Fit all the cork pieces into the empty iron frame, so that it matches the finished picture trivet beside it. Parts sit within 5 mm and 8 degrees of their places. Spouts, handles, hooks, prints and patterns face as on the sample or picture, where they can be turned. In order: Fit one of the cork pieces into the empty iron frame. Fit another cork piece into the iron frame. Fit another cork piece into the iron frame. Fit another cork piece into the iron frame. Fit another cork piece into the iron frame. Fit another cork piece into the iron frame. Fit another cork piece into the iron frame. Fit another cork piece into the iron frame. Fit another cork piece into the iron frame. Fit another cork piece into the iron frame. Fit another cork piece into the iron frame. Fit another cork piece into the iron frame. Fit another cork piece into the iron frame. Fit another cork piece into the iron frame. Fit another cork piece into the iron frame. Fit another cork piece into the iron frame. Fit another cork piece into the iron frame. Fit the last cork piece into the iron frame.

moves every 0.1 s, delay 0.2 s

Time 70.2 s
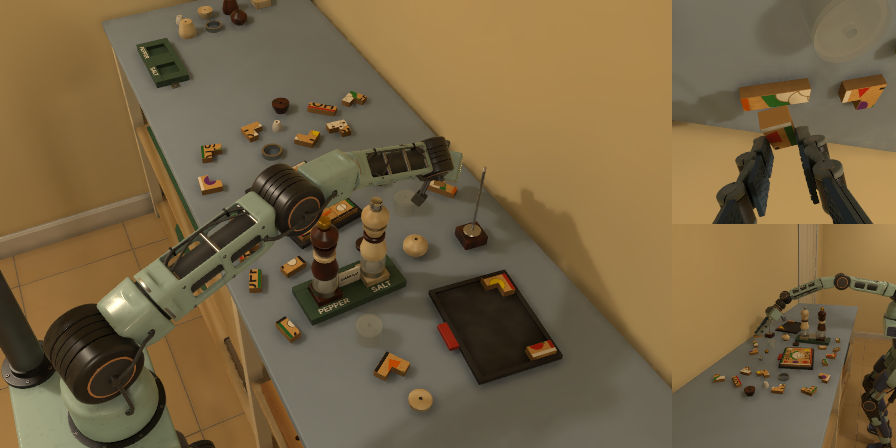C545 R561760548522570568405501530025e480687447

hold
R497499489500498500500
R494499475500497499500
R492498461500495499500
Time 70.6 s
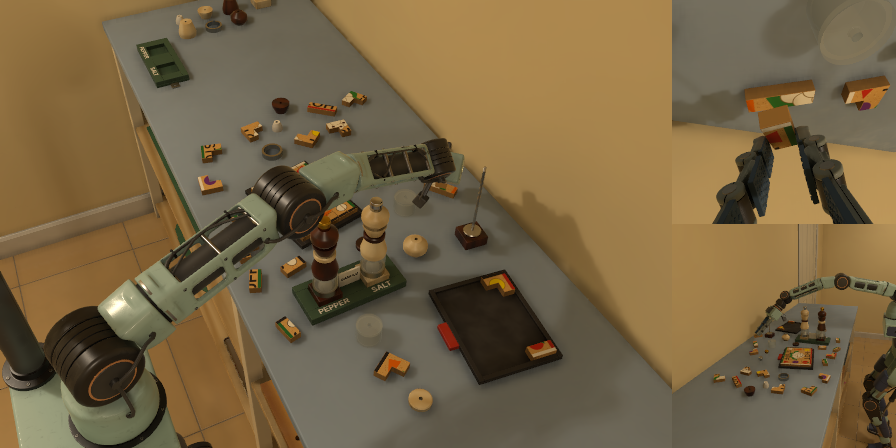C545 R561761547521571568404501530025e481685445

R491498454499493500500
R495498448500492500500
R499499446500492500500
R503499446500491501500
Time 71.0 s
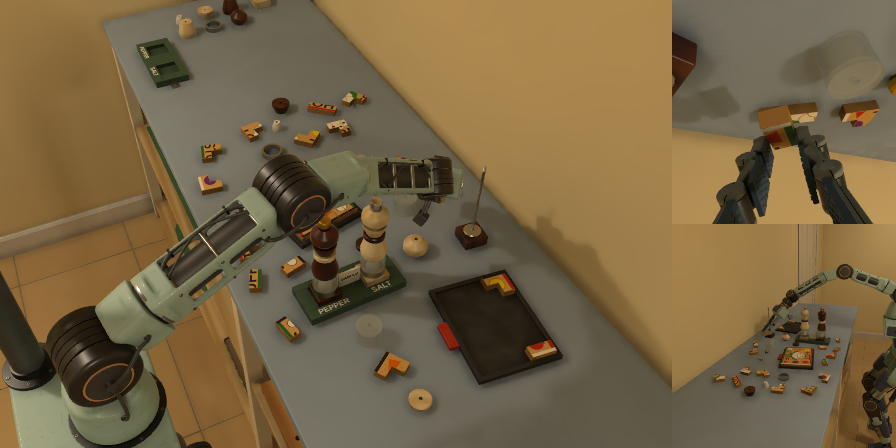C545 R558760530518570569403503522025e484669431

R505498446499491501500
R506498446499491501500
R507498446500490502500
R508499446500490502500
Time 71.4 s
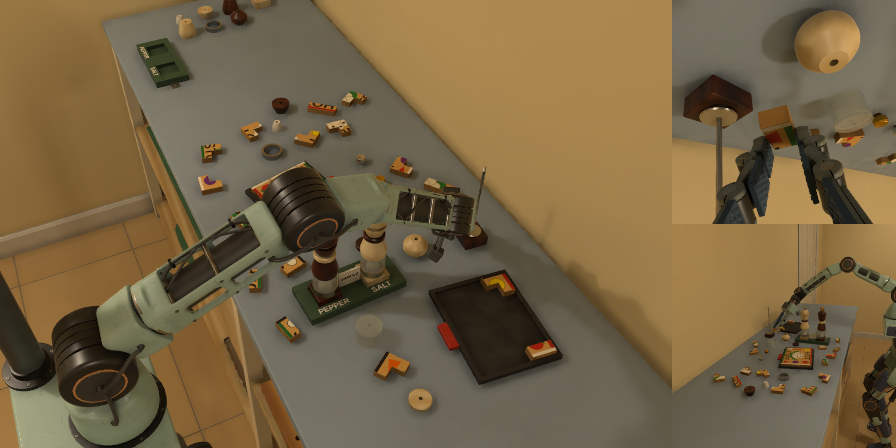C545 R559759507509570571401503510025e489664415

R508500446500490501500
R507500446500490501500
R507500447500491501500
R508502447500491501500
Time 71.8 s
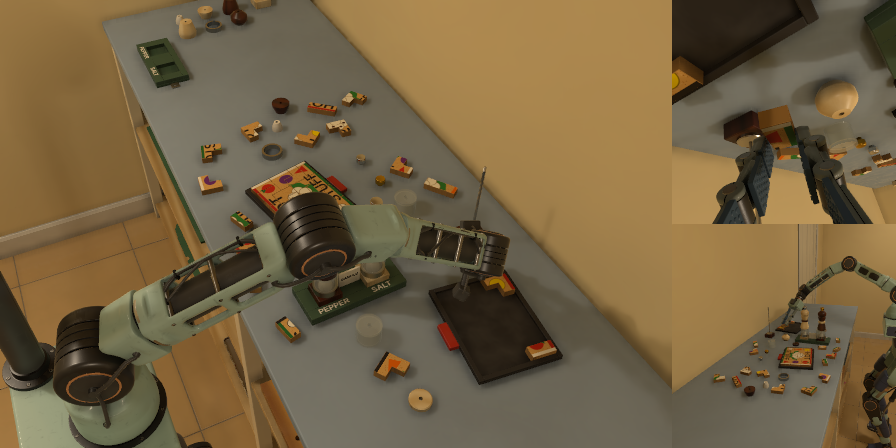C545 R562758480496570571400501494025e493666403

R508503447500492500500
R508505446500492500500
R507506448500492500500
R508510450499492500500
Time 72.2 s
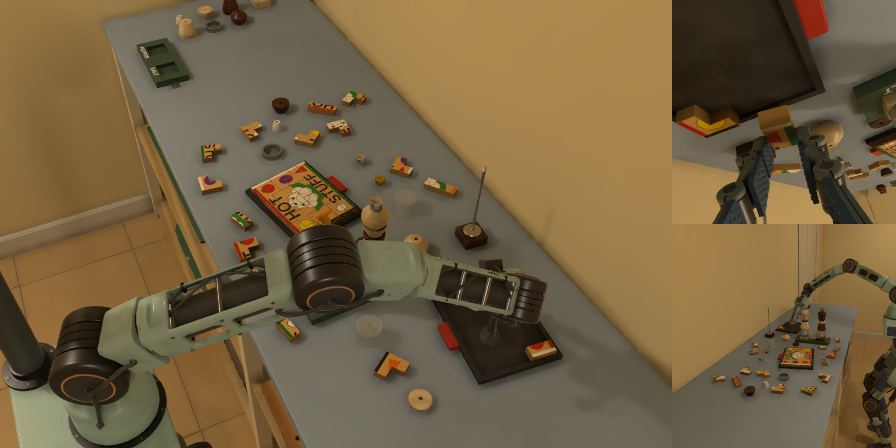C545 R565759460488570570401501483025e497671393

R507512451499493500500
R506511460500494501500
R504510472500496500500
R502508482499497500500
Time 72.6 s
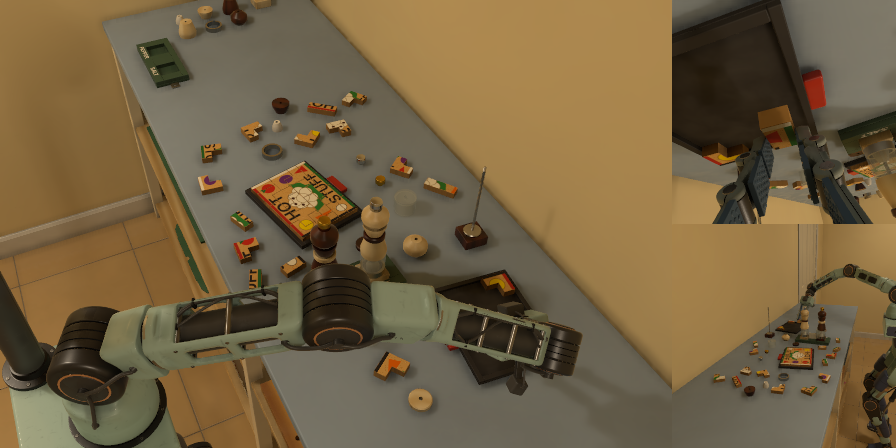C545 R567763438480571568404500472025e501682385

R501505488500498500500
R501503494500499500500
hold
hold
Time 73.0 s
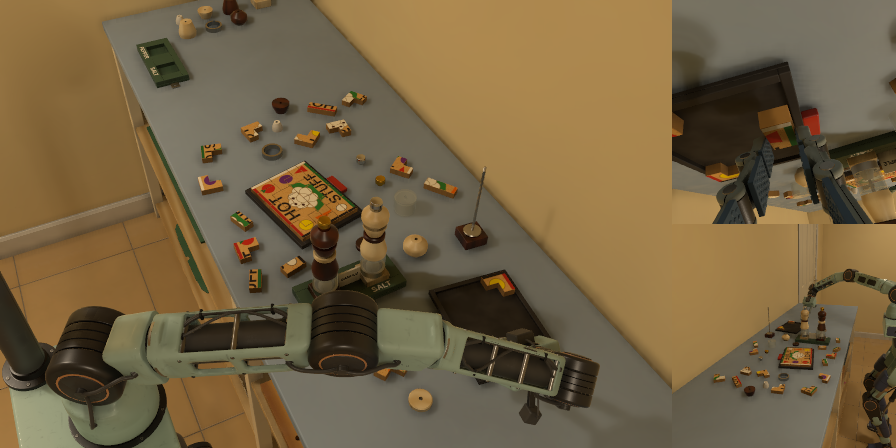C545 R568766430477570567405500468025e502687383

hold
hold
R501499500
R501499499
hold
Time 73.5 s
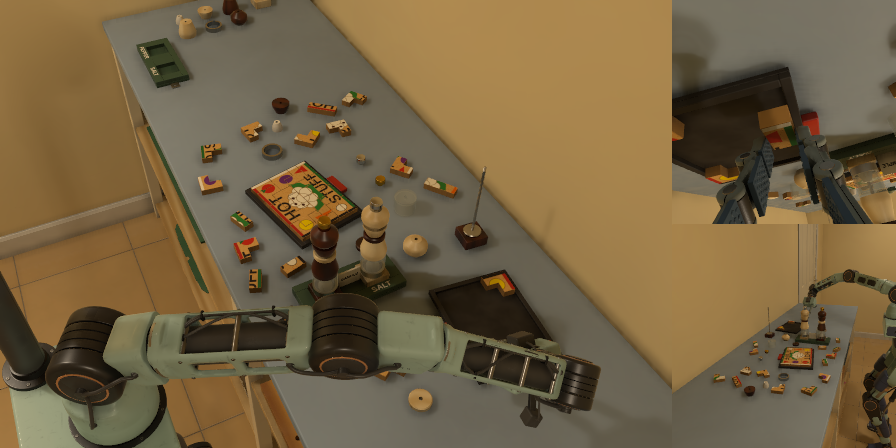C545 R568766431477571567405500468025e502687383

hold
hold
hold
R500503500
R500505500
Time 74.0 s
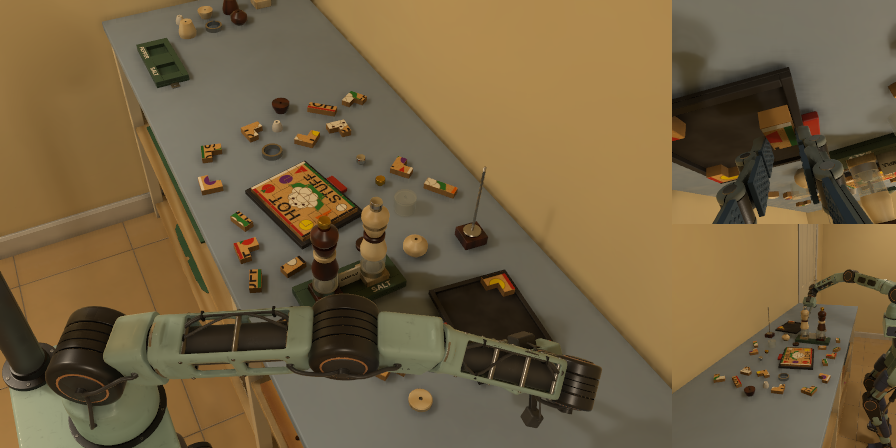C545 R569766430477571567405500468025e502687383

R501506500
R501506500
R500506500
R500505501
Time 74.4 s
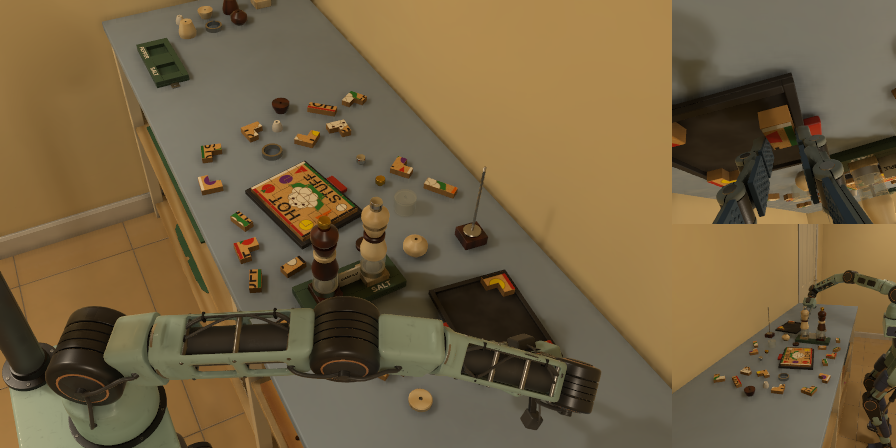C545 R569769430477571567405500468025e502689383

R501505501
R501505501
R500505500
R499505499
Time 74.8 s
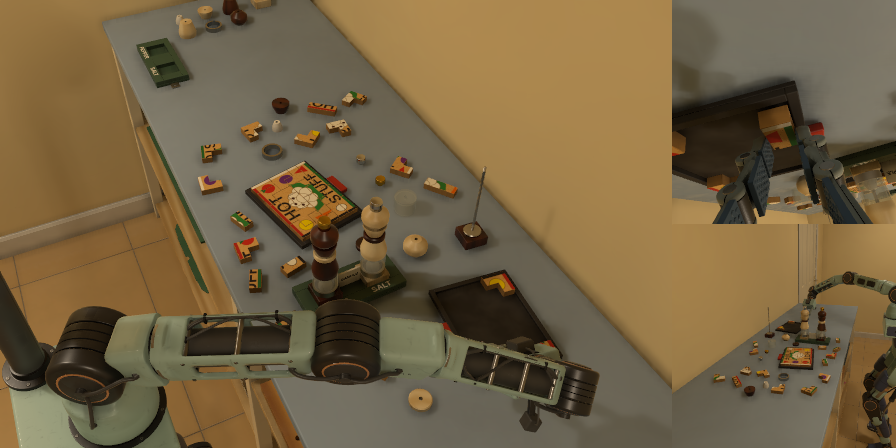C545 R569771431477571567405500468025e502691383

R499505498
hold
hold
hold
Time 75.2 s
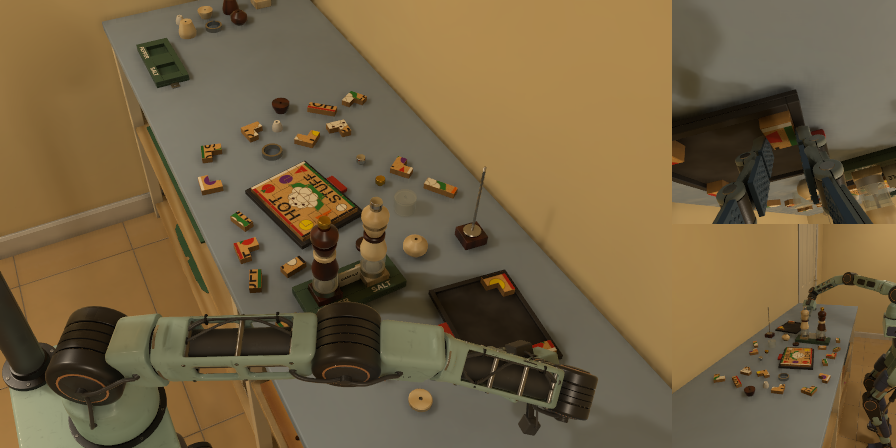C545 R569772430477571567405500468025e503691383

R500500500500500500510
R500500500500500500505
hold
hold
R500497500
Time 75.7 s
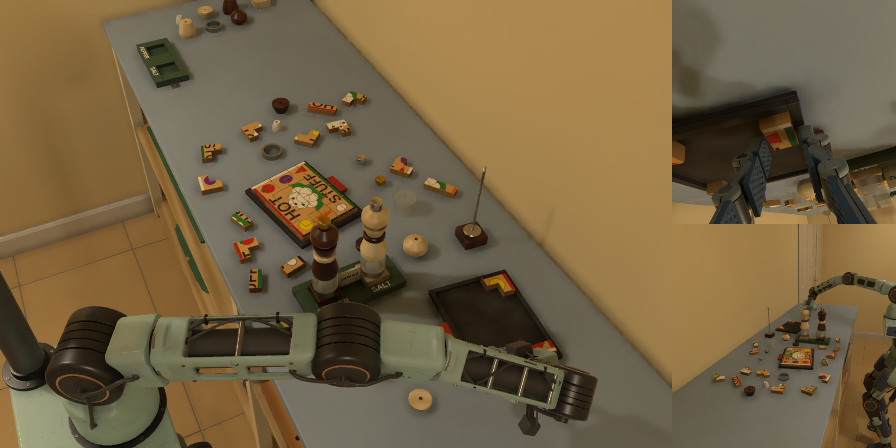C545 R569772430477571567405500468030e503691383

R500490501
R497485509499501500500
R493484526497504500500
R489487541496506500540
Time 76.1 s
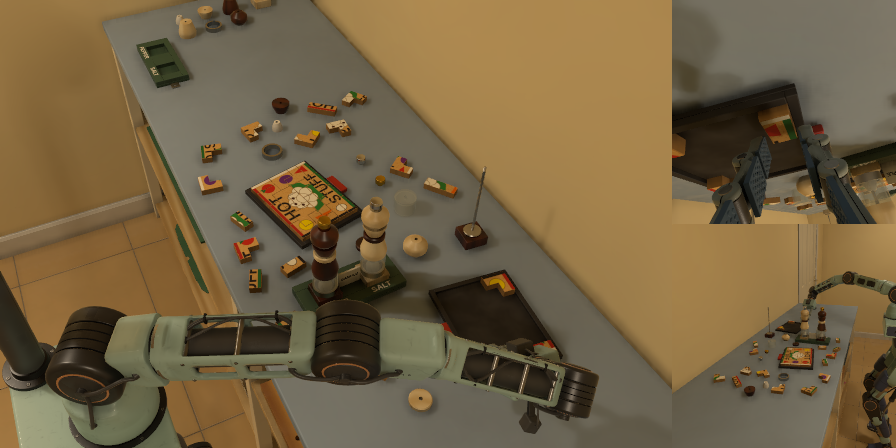C545 R568769431478571567405500469030e502687383

R486489549495507501540
R485491552495507501540
R486492553495506500540
R486493553496505500540
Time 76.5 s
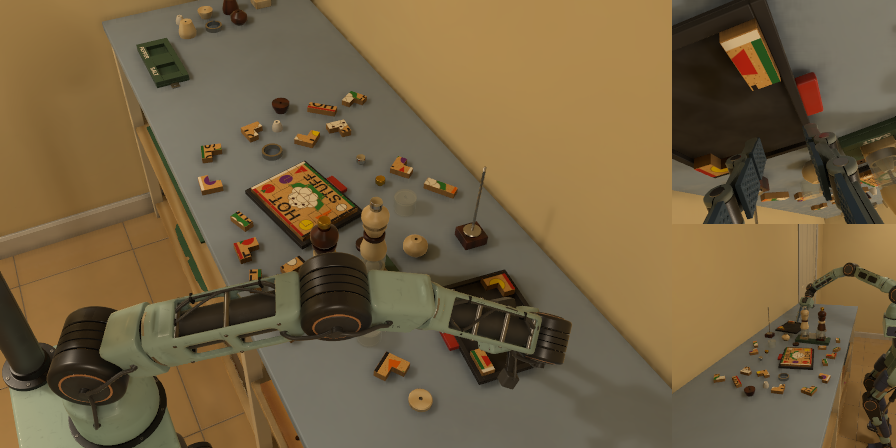C545 R563764452484575564402497478053e497672394

R486494554496505500527
R486496554496505500500
R485497553496506501500
R485497553496506501500
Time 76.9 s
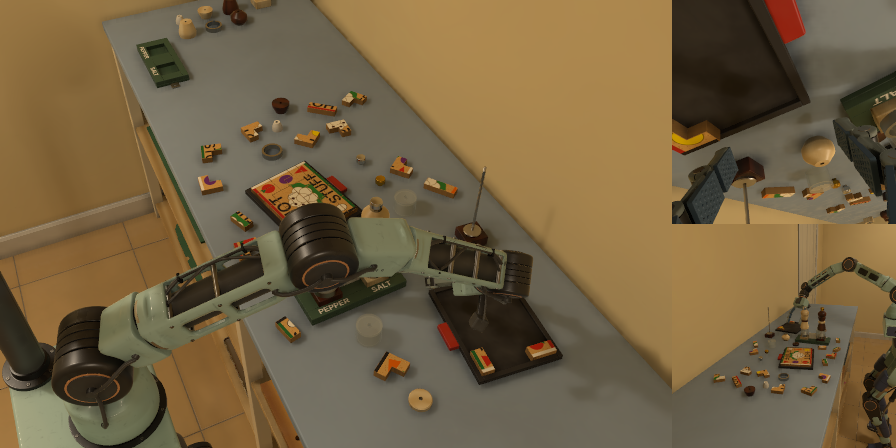C545 R556761478489579560401496487094e492665407

R485497554496506500500
R485498553496507500500
R484499553496507500500
R484500553496507500500
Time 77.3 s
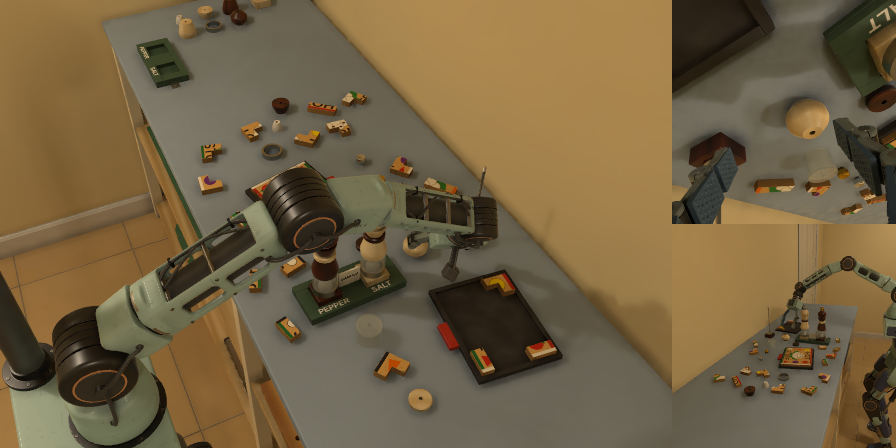C545 R551760498493583556400494496094e486664422

R482501553496507500500
R481502551497508499500
R480502551497508498500
R479502551497507498500
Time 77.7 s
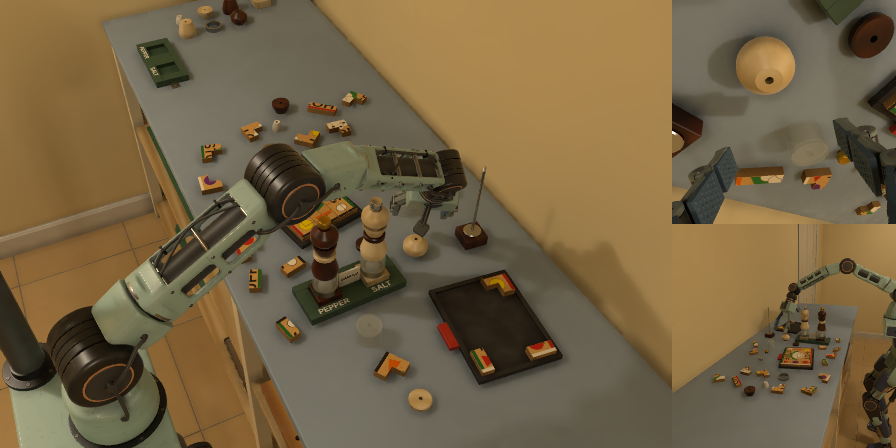C545 R543761521499586551400494507094e478666437

R477503551497507498500
R477504550498508498500
R476504549498508498500
R479504544497507498500
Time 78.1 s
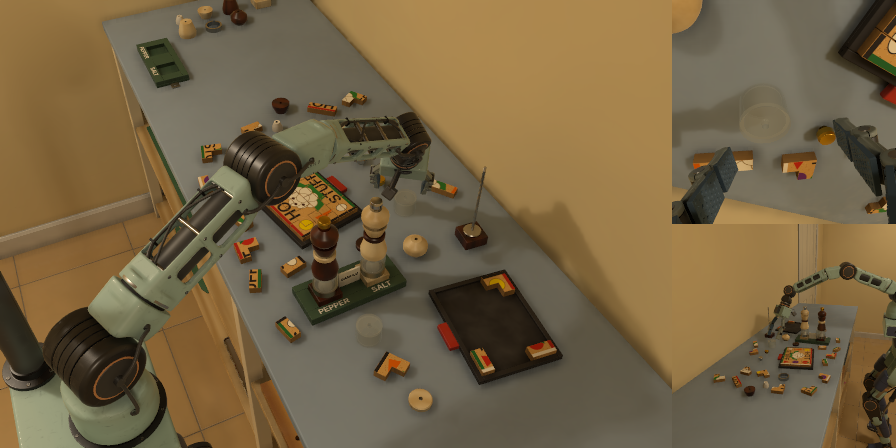C545 R533762544506588547402497518094e469673452

R482502536498506498500
R488502523499504498500
R495500510
hold
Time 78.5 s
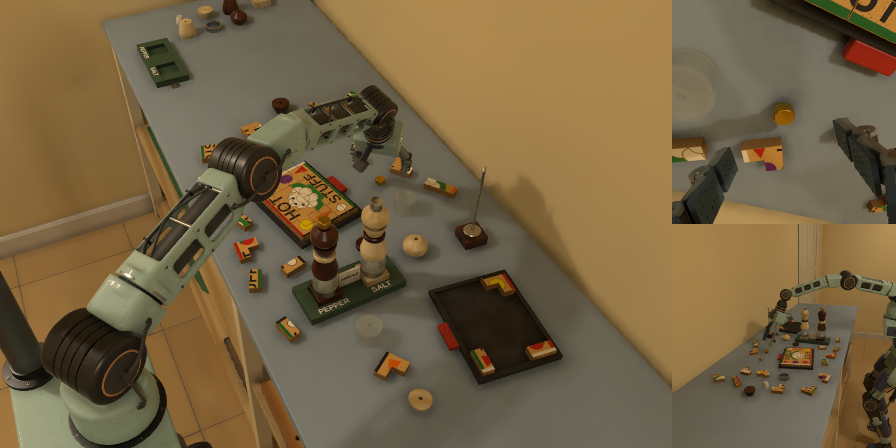C545 R525763560513589543404501527094e461684462

hold
hold
R500500500
hold
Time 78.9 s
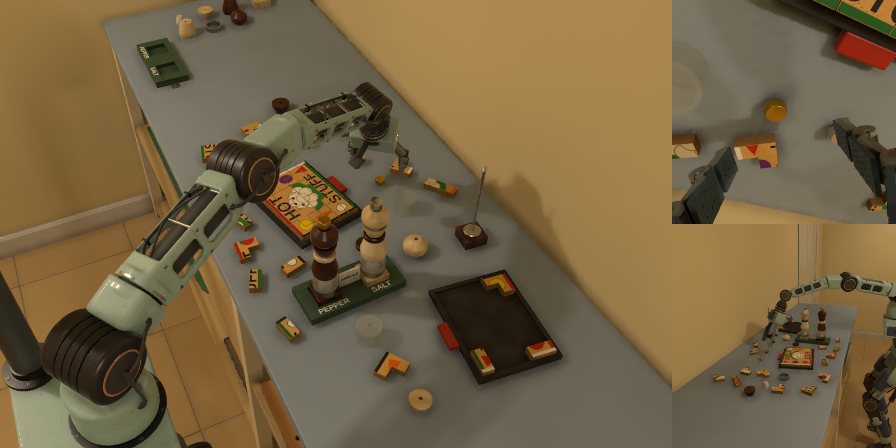C545 R525763560513589543404501527094e461685462

B500501500
B500504500
B500509500
B500514500
B500518500
B500521500
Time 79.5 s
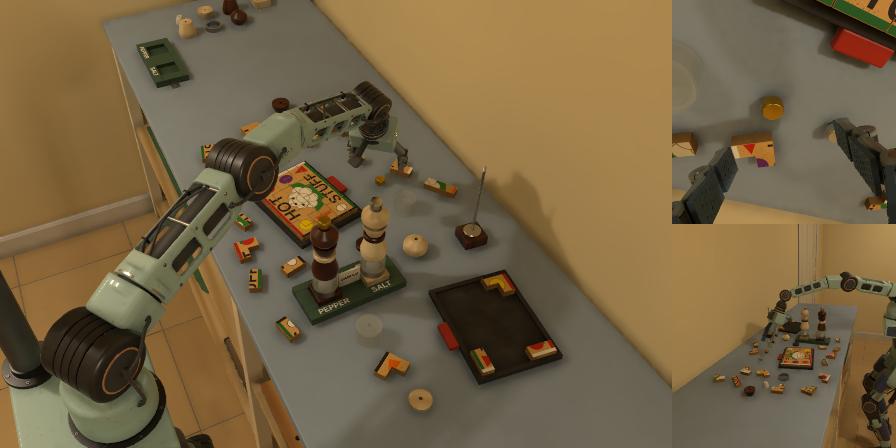C545 R524763562513589543404501527094e460685465

B500523501
B500527501
B500529500
B500532500
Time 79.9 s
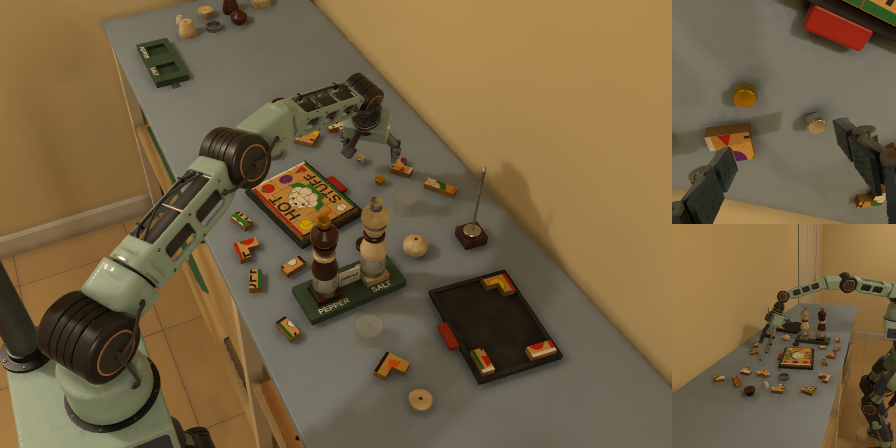C545 R520763571513589543404501527094e455685475

B500534500
B500536501
B500537501
B500538501
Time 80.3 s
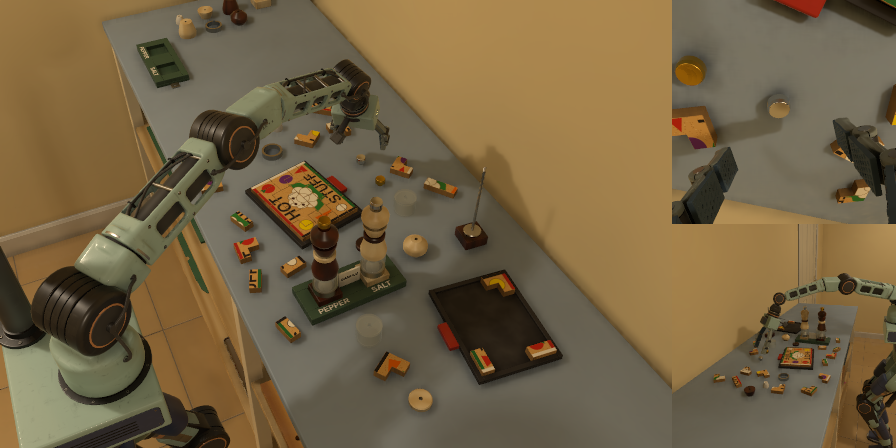C545 R514763583513589543404501527094e449685488

B500539500
B500539500
B500538500
B500537501
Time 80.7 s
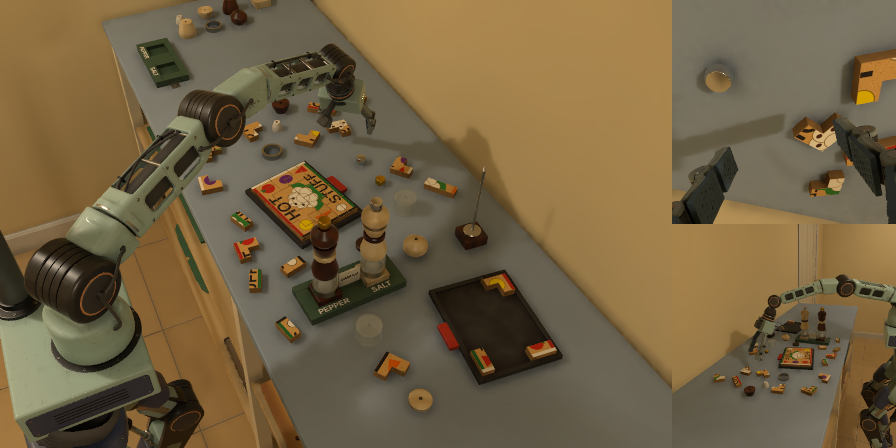C545 R506763599513589543404501527094e441685503

B500535501
B500534500
B500532500
B500530500
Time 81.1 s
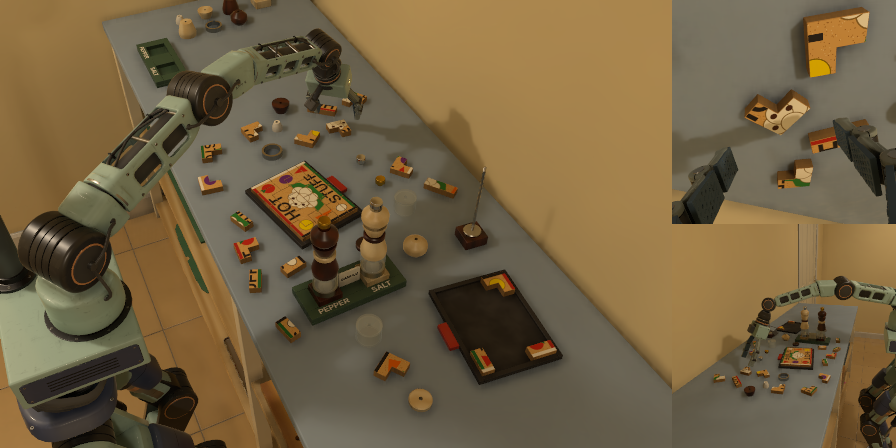C545 R499763613513589543404501526094e434685517

B500527501
B500524501
B500521500
B500517500
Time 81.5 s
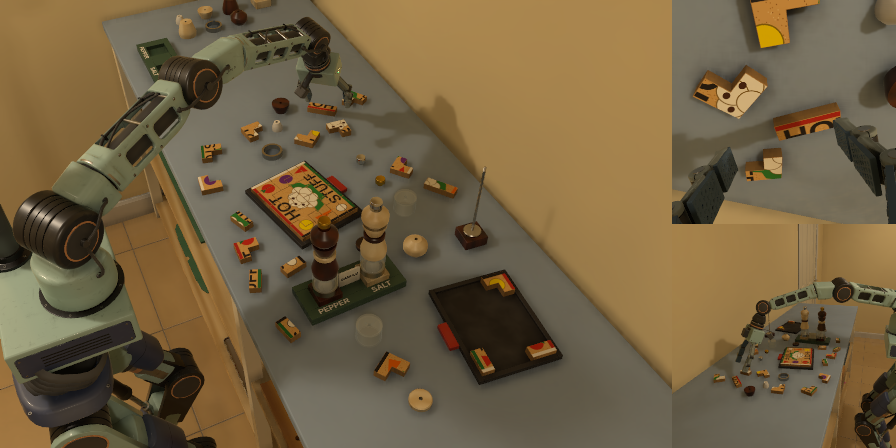C545 R493763625513589543404501526094e429685528

B500513500
B500510500
B500506500
hold
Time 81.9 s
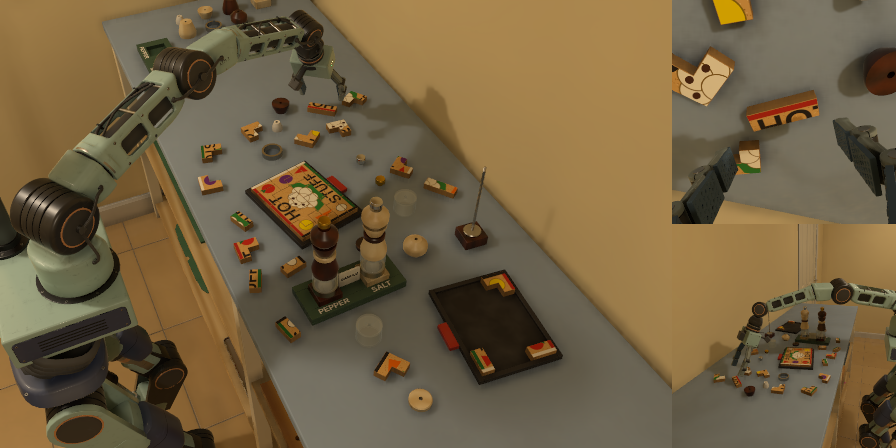C545 R490763631513589543404501526094e426685534

hold
R501506500
R501514500500501500500
R501521500
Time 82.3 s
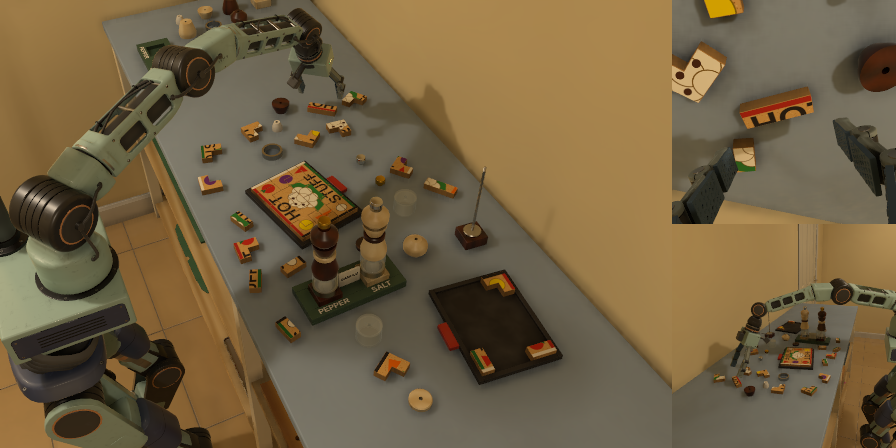C545 R490763632513589543404501526094e426685534

R500523500
R500519500
R500513500
R500505500
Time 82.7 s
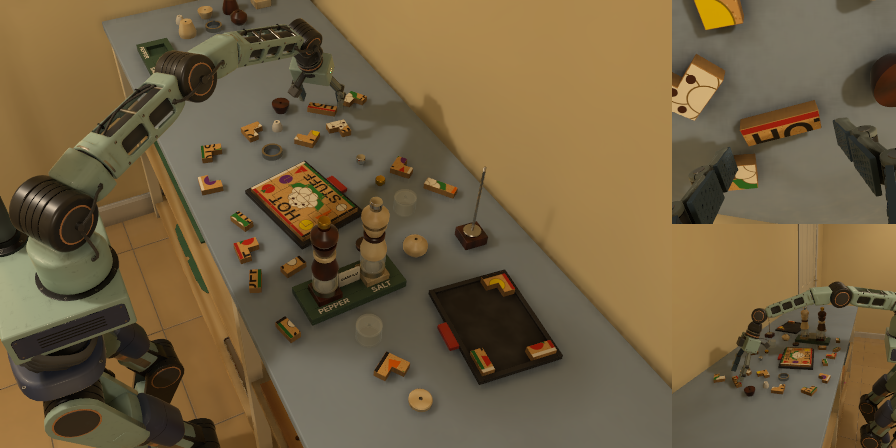C545 R490773632513589543404501527094e427689535

hold
R500500500
R500500500500500500479
hold
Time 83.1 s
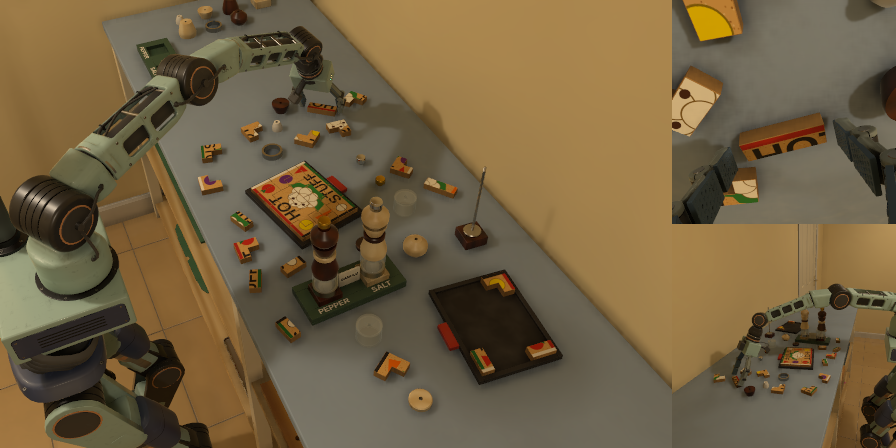C545 R490774632513589543404501527094e427690535

hold
hold
hold
hold
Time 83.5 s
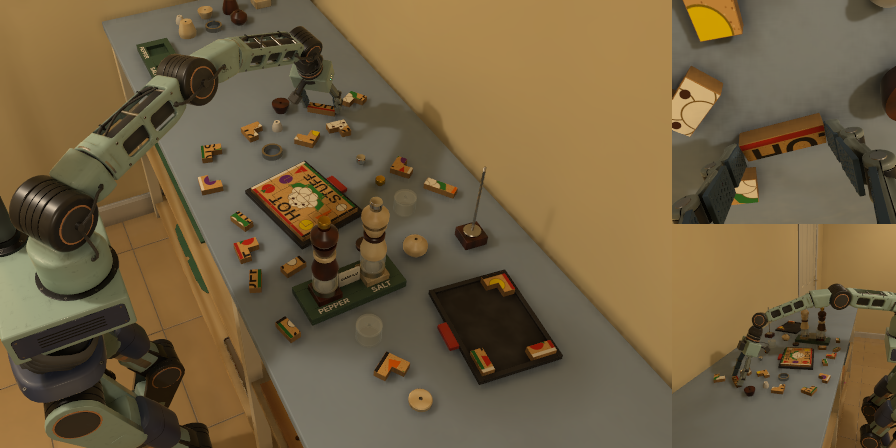C545 R490774632513589543404501527077e427690535

R500500500500500500495
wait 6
R499500501
hold
hold
hold
R500494500
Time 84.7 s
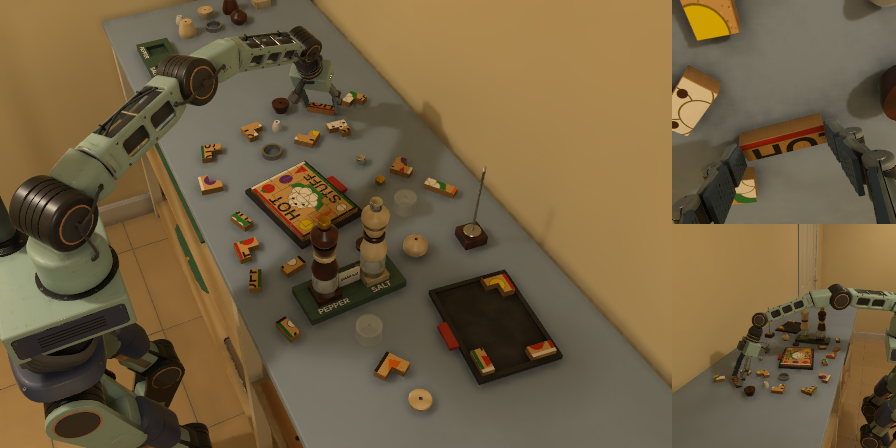C545 R490774632513589543404501527077e427690535

R500485500
R500474500
R500469500
R500473500
R500481499
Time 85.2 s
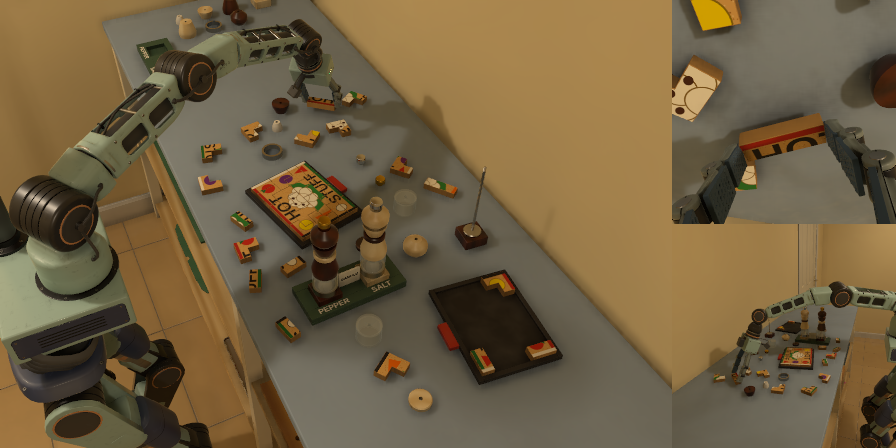C545 R490766632513589543404501527077e426685534

R500491499
R501497500
hold
hold
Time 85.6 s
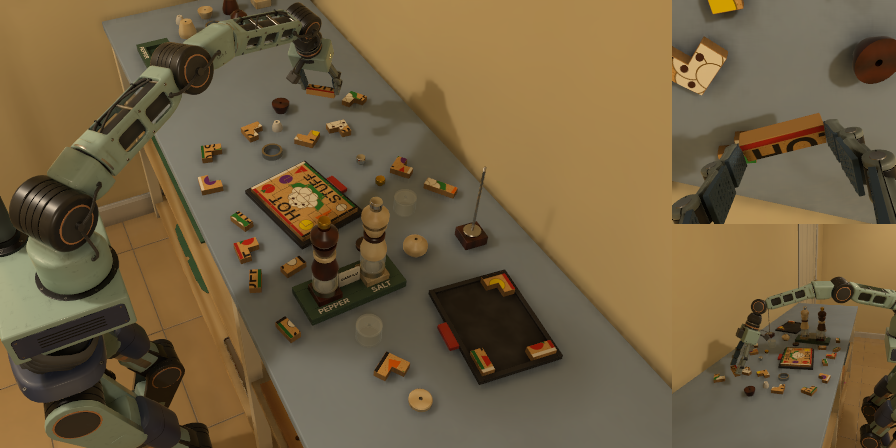C545 R490759632513589543404501527077e426683534

hold
B500498500
B500495500
B500490500
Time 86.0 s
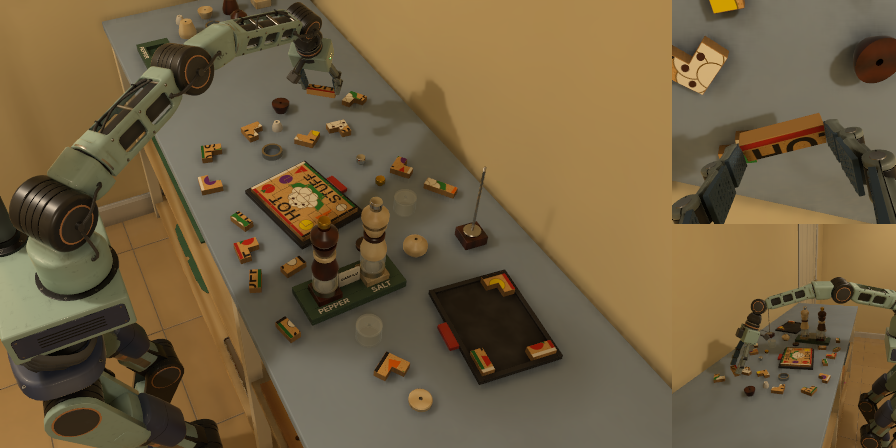C545 R490759632513589543404501527077e426683534

B500486500
B500482500
B500479500
B500476500
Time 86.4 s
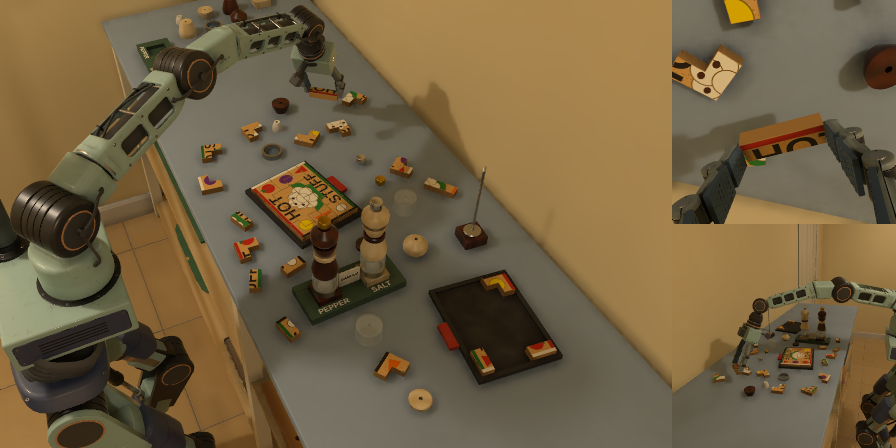C545 R492759627513589543404501527077e428683529

B500473500
B500469500
B499467500
B499466500
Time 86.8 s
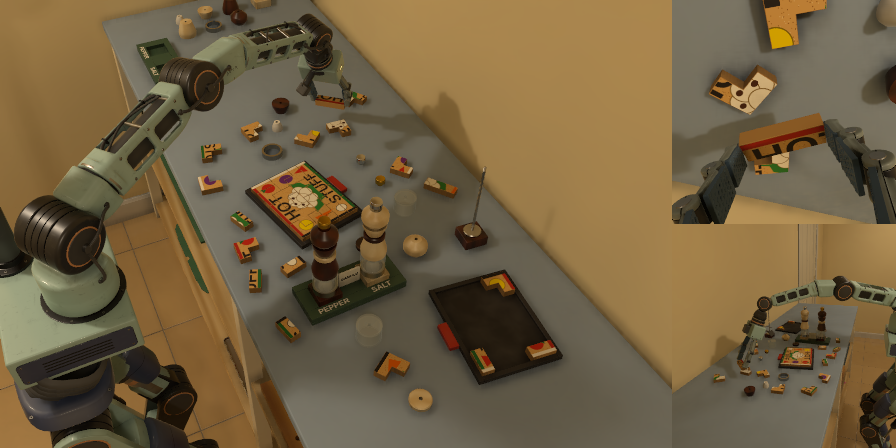C545 R497759616513589543404501527077e434683518

B500464500
B500462500
R500500500 B500461500
B500462500
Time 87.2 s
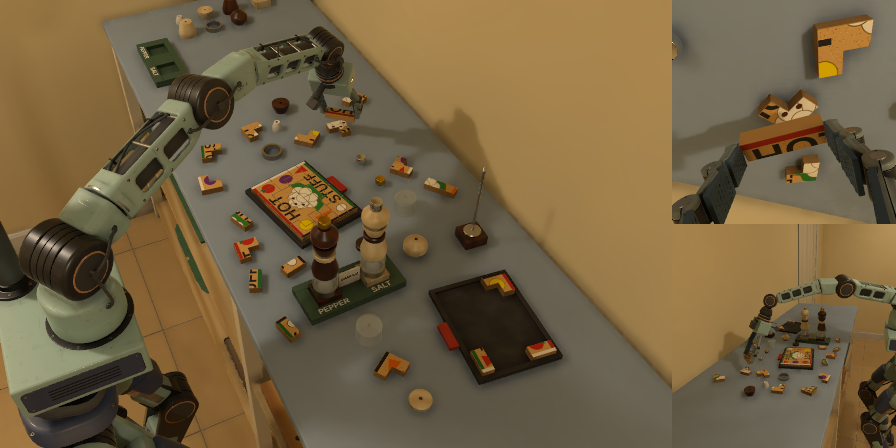C545 R504760602513589543404501527077e440683504

B500462500
B500462499
B499463499
B499465500
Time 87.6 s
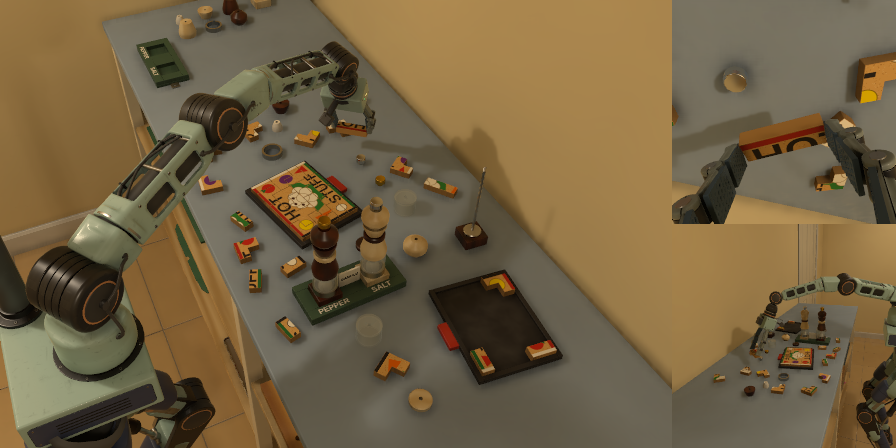C545 R511759587513589543404501527077e448683489

B500467500
B500469500
B500471500
B500474500
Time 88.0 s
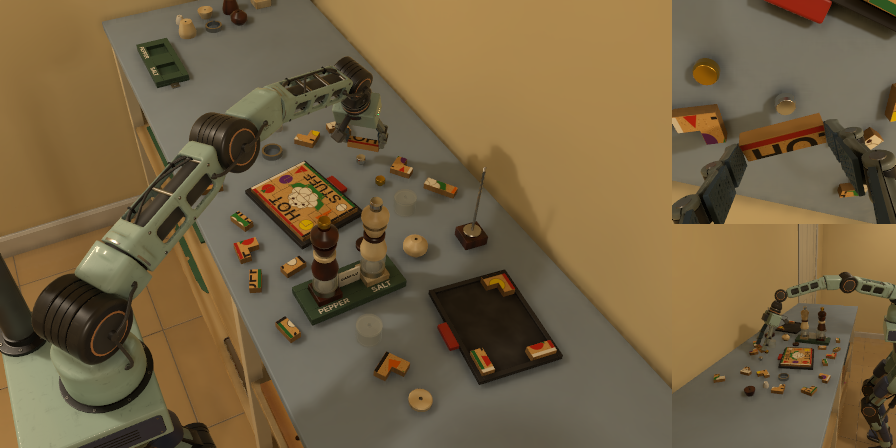C545 R518759574513589543404501527077e454683476

B500478500
B500482500
B500485500
B500488500
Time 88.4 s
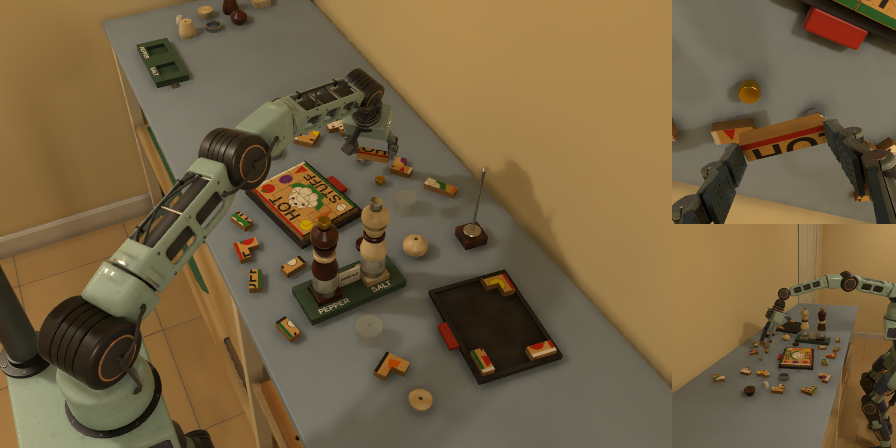C545 R522759565513589543404501527077e458683467

B500492500
hold
hold
hold
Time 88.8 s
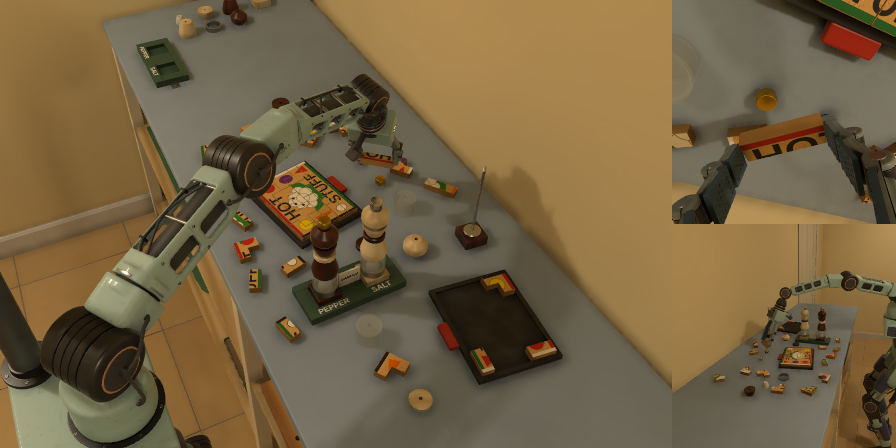C545 R524759561513589543404501527077e460683463

hold
hold
R502499492499496500500
R505497483498491499500
R507495474497486499500
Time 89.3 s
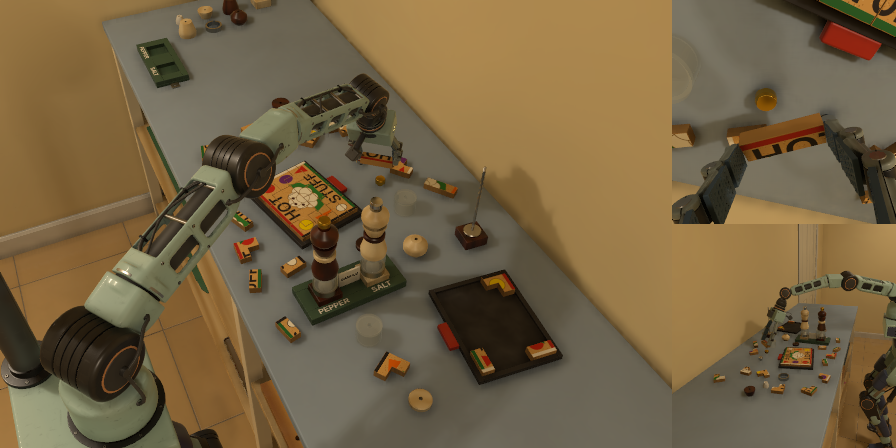C545 R524759561513589543404501527077e460682463

R508494469496483499500
R509494466495482499500
R509494465495481499500
R509494466495481500500
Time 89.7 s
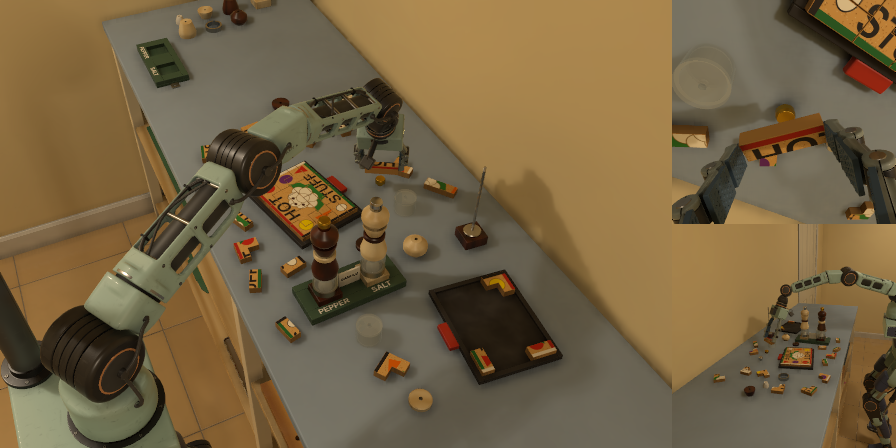C545 R527757549506591541400504505077e465675457

R510495466495481500500
R511496467496481499500
R511496467497482499500
R511496466497481499500
